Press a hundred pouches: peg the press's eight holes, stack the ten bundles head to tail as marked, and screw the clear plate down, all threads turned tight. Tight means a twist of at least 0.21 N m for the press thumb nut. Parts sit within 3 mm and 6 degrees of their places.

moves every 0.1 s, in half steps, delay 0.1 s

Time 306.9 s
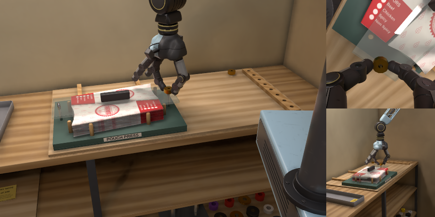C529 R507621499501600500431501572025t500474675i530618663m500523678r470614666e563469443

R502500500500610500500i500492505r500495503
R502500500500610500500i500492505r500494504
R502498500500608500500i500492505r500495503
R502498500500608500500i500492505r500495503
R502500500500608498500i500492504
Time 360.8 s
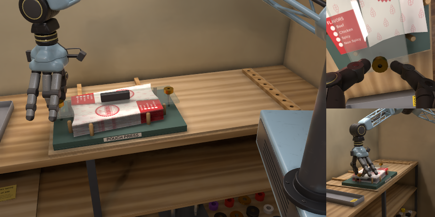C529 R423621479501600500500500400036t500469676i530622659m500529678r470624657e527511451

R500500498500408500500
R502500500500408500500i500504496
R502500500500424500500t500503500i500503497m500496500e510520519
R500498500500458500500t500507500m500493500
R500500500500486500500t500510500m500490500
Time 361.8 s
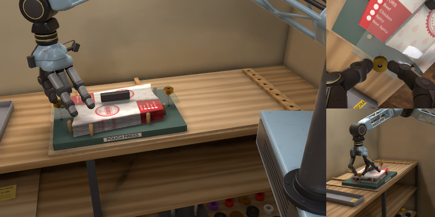C529 R423621479501600501575500433025t500474676i530620661m500522678r470624658e530515456

R502500498i500493506r500492506
R502502498t500523490i500492506r500492506
R502504498i500493505r500492506
Ri500495503r500492505
Rt500523491i500498501r500492505
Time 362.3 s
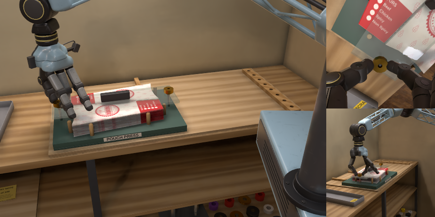C529 R423621479501600501574500433023t500475676i530608670m500521678r470612667e530515456

Rr500492505
Rr500492505
R502504498500502500500r500492504
R502504498500520500500
R502504498500540500500
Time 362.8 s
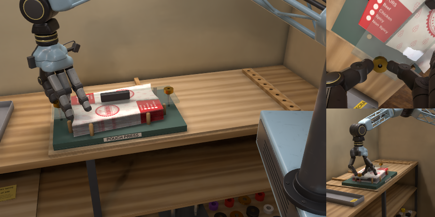C529 R423621479501600501574500432023t500475676i530603673m500521678r470600674e530515456

R500504498498552500500r500496502
R500504498498556500500
R500504498500556500500
R500502498500556498500
R500502498500556500500
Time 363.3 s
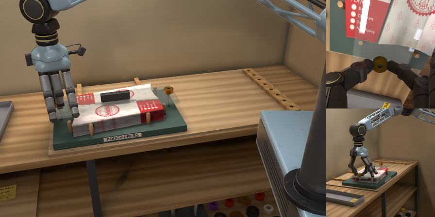C529 R423621479501600500537500407023t500475676i530603673m500521678r470595676e529513454

R500504500500556500500
R502502498500556500500
R500504500500556500500
R500504500500556500500
R500502498500556500500
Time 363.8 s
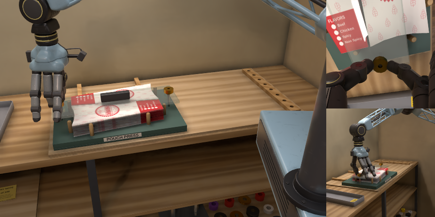C529 R423621479501600500490500401023t500475676i530603673m500521678r470595677e527511451

R500504500500556500500
R500504500500556500500
R500504500500556500500
R500504500500556500500e495496494
R500504500500556500500
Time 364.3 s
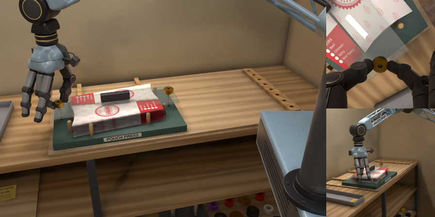C529 R423621479501600500445500417023t500475676i530603673m500521678r470595677e525508447

R500504500500556500500
R500504500500556500500
R500504500500556500500
R500504500500556500500
R500504500500556500500
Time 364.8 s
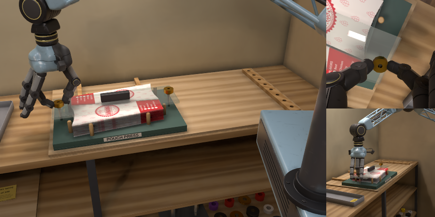C529 R423621479500600500412500452023t500475676i530603673m500521678r470595677e523507445

R502504500500556500500
R500504500500556500500
R500504500500556500500
R502504500500554500500
R502504500498554500500
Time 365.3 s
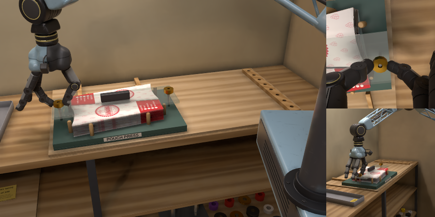C529 R423621479500600500400500498023t500475676i530603673m500521678r470595677e521505441

R500504500498556500500
R502504500500556500500
R502504500500556498500
R502504500500556498500
R502504500500556500500
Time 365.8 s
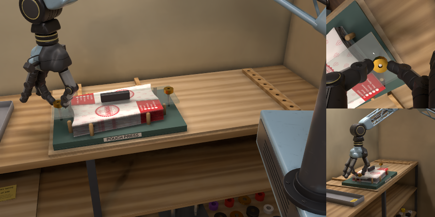C529 R423621479501600500410501544023t500475675i530603673m500521678r470595677e519503437

R502504500500556500500
R502504500500556500500
R502504500500556500500
R502504500500556500500
R502504500500556500500
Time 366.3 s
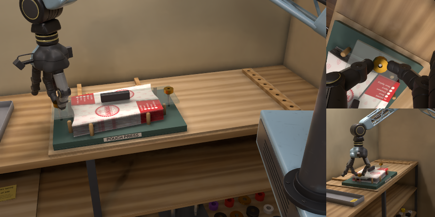C529 R423621479500600500440500580023t500475675i530603673m500521678r470595677e517502433

R502504500500556498500
R502504500500556498500
R502504500500556500500
R502504500500556500500
R502504500500556500500
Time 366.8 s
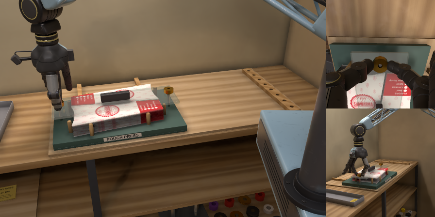C529 R423621479500600500484500599023t500475675i530603673m500521678r470595677e514501429

R502504500500556500500
R502504500500556500500
R502504500500556500500
R502504500500556500500
R502504500500556500500
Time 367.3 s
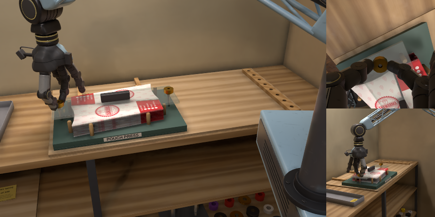C529 R423621479500600501532499595023t500475675i530603673m500521678r470595677e512501425

R502504500500552500500
R502504500500536500500
hold
hold
hold
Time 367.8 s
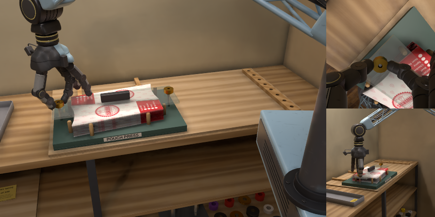C529 R423621479500600501559499581023t500475676i530603673m500521678r470595677e510501422

R502504500500522498500
R502504500500540498500
R502504500500538500500
R502504500500522500500
hold
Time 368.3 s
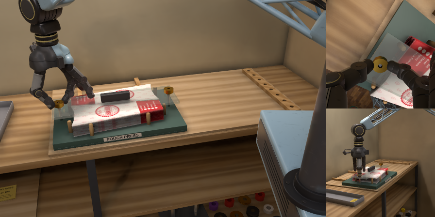C529 R423621479501600501574499567023t500475676i530603673m500521678r470595677e509501420

hold
hold
R500500500
hold
hold
hold
R500500500
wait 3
Rt500516494i500504498m500475490
Rt500505499i500501499m500492498
